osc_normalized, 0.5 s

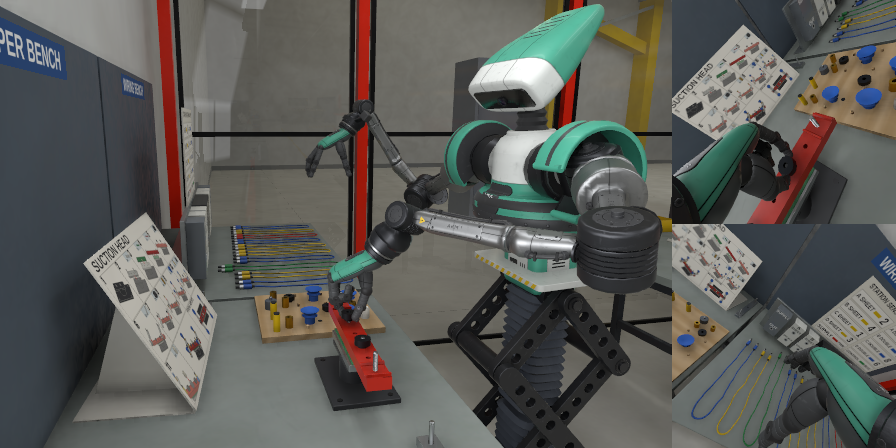R 376 -480 305, 1 0 -100, 100 0 1, 96, tips 15 -12 123, 21 106 124, 4 106 125, -13 107 122, -28 104 102. L 463 124 101, 1 -1 -100, -87 50 -1, 7, tips 6 -32 124, 25 -64 125, 6 -44 70, -10 -41 62, -22 -40 56. Base. Camera 687 1006 463, -21 -96 -20, -98 22 1

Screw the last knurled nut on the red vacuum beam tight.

[0.000, 0.000, 0.000, 0.000, 0.000, 0.000, -1.00, 0.000, 0.000, 0.000, 0.000, 0.000, 0.000, 0.000, 0.000, 0.000, 0.000, 0.000, 0.000, 0.000, 0.000, 0.000, 0.000, 0.000, 0.000, 0.000, 0.000, 0.000, 0.89, -0.063, 0.079, 0.016, 0.066, -0.070, 0.016, 0.000, 0.000, 0.000, 0.000, 0.000, 0.000, 0.000, 0.000, 0.000, 0.000, 0.000, 0.000]
